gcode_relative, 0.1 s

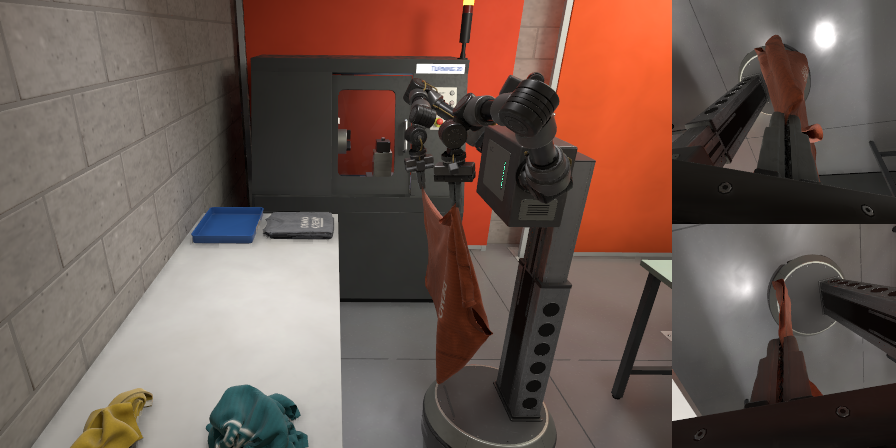R 333 -235 368, -20 1 -98, -98 0 20, 2. L 329 254 473, -16 0 -99, 88 -46 -14, 2. Base. Camera 703 1522 934, -1 -92 -39, -100 1 1

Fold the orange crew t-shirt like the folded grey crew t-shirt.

T1 G91 G1 X0.0 Y0.0 Z0.0 A0.0 B0.0 C0.0 S4.0
T2 G91 G1 X0.0 Y0.0 Z0.0 A0.0 B0.0 C0.0 S0.4
M100 (base) 0.4 0.0 0.0
